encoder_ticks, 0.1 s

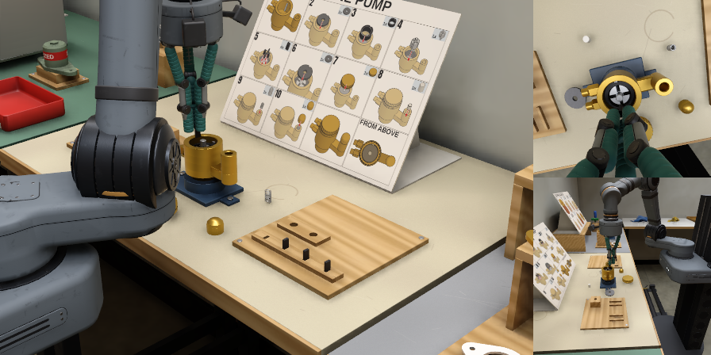R joints 31 -69 14 100 -22 78 168, 455 124 122, 0 0 -100, 48 -88 0, 5. Torso joints 632. Camera -300 -847 633, 61 65 -44, 73 -69 -1
2396,1264,2205,3188,1796,2934,3957,5,632

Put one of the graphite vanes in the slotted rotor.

2399,1263,2203,3190,1799,2930,3956,0,632
